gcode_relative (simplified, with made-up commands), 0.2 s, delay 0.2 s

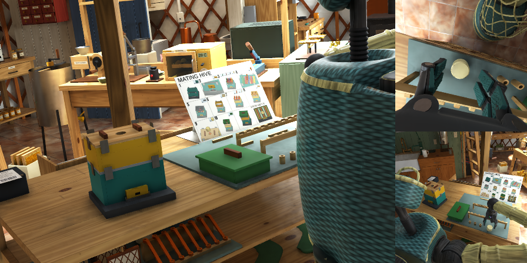R 479 -342 87, 0 0 -100, 4 100 0, 72. Base. Camera -738 1053 654, 78 -55 -28, -60 -79 -10

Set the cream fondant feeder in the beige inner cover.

G91 G1 X0.2 Y-0.7 Z-17.2
